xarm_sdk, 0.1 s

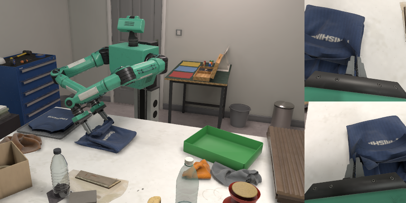R 431 61 893, -13 67 -73, 98 18 -1, 4. L 631 100 895, -10 53 -84, 98 19 1, 6. Base. Camera 1718 1290 1687, -78 -52 -35, -56 83 2
right.set_servo_cartesian([430.6, 60.8, 893.1, -179.1, -43.0, 99.7])
right.set_gripper_position(30)
left.set_servo_cartesian([631.2, 100.3, 895.4, 179.6, -32.9, 100.9])
left.set_gripper_position(46)
base.move(0.0, 0.0, 0.0)

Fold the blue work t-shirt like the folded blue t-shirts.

right.set_servo_cartesian([431.1, 60.3, 892.8, -179.1, -43.2, 99.6])
right.set_gripper_position(5)
left.set_servo_cartesian([630.9, 98.7, 894.9, 179.5, -32.7, 100.9])
left.set_gripper_position(57)
base.move(0.0, -0.1, 0.0)
